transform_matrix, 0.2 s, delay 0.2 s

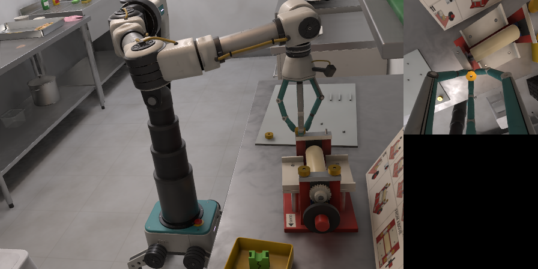R 543 -413 173, 0 0 -100, -83 -56 0, 21, tips 0 -15 198, 15 9 199, -15 10 199. Base. Camera 590 -1459 727, -26 85 -46, 97 22 -13
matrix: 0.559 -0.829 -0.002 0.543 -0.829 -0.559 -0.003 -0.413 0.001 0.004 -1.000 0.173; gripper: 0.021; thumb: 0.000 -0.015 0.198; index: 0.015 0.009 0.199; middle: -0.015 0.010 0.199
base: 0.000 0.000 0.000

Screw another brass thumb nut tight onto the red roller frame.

matrix: -0.435 -0.901 -0.006 0.544 -0.901 0.435 0.000 -0.413 0.003 0.005 -1.000 0.173; gripper: 0.006; thumb: 0.000 -0.001 0.194; index: -0.008 -0.001 0.190; middle: 0.007 -0.004 0.191
